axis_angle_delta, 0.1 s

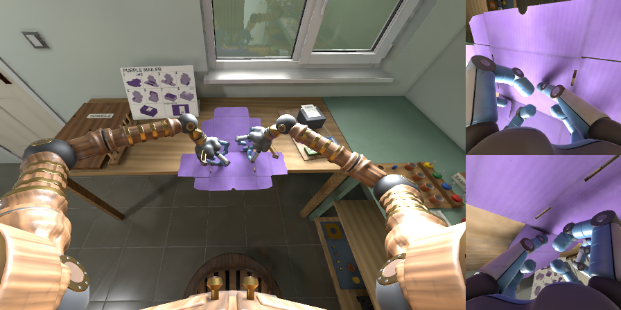R 711 -69 849, 23 54 -81, -9 84 53, 14, tips 0 0 178, 34 0 132, 0 34 132, -34 0 132. L 614 58 836, -9 -44 -89, -76 61 -22, 9, tips 0 -6 175, 34 0 132, 0 -34 133, -34 0 132. Base. Head 0 52. Camera 110 -1 1562, 61 0 -79, 0 -100 0

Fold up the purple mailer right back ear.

right position: -0.7 -0.2 1.0; rotation: 0.79 -0.62 0.04 0.7; gripper: 1.5; thumb: 0.0 -0.1 0.0; index: 0.0 0.0 0.0; middle: 0.0 0.0 0.1; ring: 0.0 0.0 0.0
left position: -0.4 0.2 -1.5; rotation: 0.70 0.72 -0.06 1.3; gripper: 4.7; thumb: 0.0 4.0 1.6; index: 0.0 0.0 0.1; middle: 0.1 0.0 -0.1; ring: 0.0 0.0 0.0
base: 0.0 0.0 0.0
head: -0.1 0.0
